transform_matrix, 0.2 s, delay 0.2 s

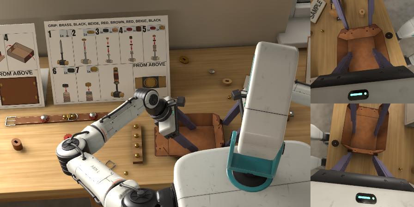R 469 -82 39, 5 41 -91, 99 -12 0, 84. L 482 33 20, -7 -57 -82, -99 11 0, 82. Base. Camera -490 271 1407, 63 -7 -77, -14 -99 -2
right matrix: 0.113 0.992 0.051 0.469 0.904 -0.124 0.408 -0.082 0.411 0.000 -0.912 0.039; gripper: 0.084
left matrix: -0.094 -0.993 -0.066 0.482 -0.812 0.115 -0.573 0.033 0.577 0.000 -0.817 0.020; gripper: 0.082
base: 0.000 0.000 0.000

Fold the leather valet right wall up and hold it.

right matrix: 0.109 0.992 0.059 0.471 0.865 -0.123 0.486 -0.068 0.490 -0.002 -0.872 0.050
left matrix: -0.092 -0.993 -0.069 0.481 -0.815 0.115 -0.568 0.032 0.573 0.004 -0.820 0.015
